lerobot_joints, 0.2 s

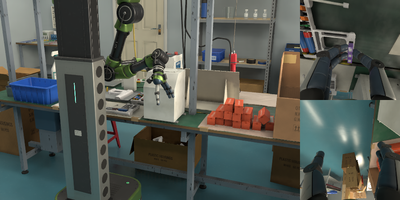R joints 92 -28 144 -42 -99 -91, -4 -462 938, -4 -30 -95, 99 -14 0, 126, tips 0 -75 146, 12 74 147, -12 74 147. L joints -44 24 69 28 -65 132, 467 -208 809, -1 3 -100, 6 -100 -3, 7, tips 0 13 145, 12 -12 147, -12 -11 147. Torso joints 644. Base. Camera -1633 -1087 1468, 88 38 -29, 40 -92 -1
{"right_j1.pos": 92.3, "right_j2.pos": -28.1, "right_j3.pos": 143.7, "right_j4.pos": -41.9, "right_j5.pos": -99.2, "right_j6.pos": -91.1, "right_grip.pos": 100, "right_thumb_x.pos": 0.0, "right_thumb_y.pos": -74.9, "right_thumb_z.pos": 145.6, "right_index_x.pos": 11.5, "right_index_y.pos": 73.7, "right_index_z.pos": 146.7, "right_middle_x.pos": -11.5, "right_middle_y.pos": 73.7, "right_middle_z.pos": 146.7, "left_j1.pos": -43.6, "left_j2.pos": 23.7, "left_j3.pos": 68.9, "left_j4.pos": 27.6, "left_j5.pos": -65.4, "left_j6.pos": 131.6, "left_grip.pos": 6, "left_thumb_x.pos": 0.0, "left_thumb_y.pos": 13.1, "left_thumb_z.pos": 145.1, "left_index_x.pos": 11.5, "left_index_y.pos": -11.6, "left_index_z.pos": 146.5, "left_middle_x.pos": -11.5, "left_middle_y.pos": -10.6, "left_middle_z.pos": 146.7, "t1.pos": 644.3, "forward.pos": 0.0, "left.pos": 0.0, "turn_left.pos": 0.0}

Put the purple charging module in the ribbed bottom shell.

{"right_j1.pos": 92.2, "right_j2.pos": -28.1, "right_j3.pos": 143.7, "right_j4.pos": -41.9, "right_j5.pos": -99.2, "right_j6.pos": -91.0, "right_grip.pos": 100, "right_thumb_x.pos": 0.0, "right_thumb_y.pos": -74.9, "right_thumb_z.pos": 145.6, "right_index_x.pos": 11.5, "right_index_y.pos": 73.7, "right_index_z.pos": 146.7, "right_middle_x.pos": -11.5, "right_middle_y.pos": 73.7, "right_middle_z.pos": 146.7, "left_j1.pos": -43.7, "left_j2.pos": 24.5, "left_j3.pos": 67.1, "left_j4.pos": 27.5, "left_j5.pos": -66.1, "left_j6.pos": 130.1, "left_grip.pos": 0, "left_thumb_x.pos": 0.0, "left_thumb_y.pos": 3.3, "left_thumb_z.pos": 140.3, "left_index_x.pos": 11.5, "left_index_y.pos": -4.0, "left_index_z.pos": 143.4, "left_middle_x.pos": -11.5, "left_middle_y.pos": -0.6, "left_middle_z.pos": 142.7, "t1.pos": 644.3, "forward.pos": 0.0, "left.pos": 0.0, "turn_left.pos": 0.0}
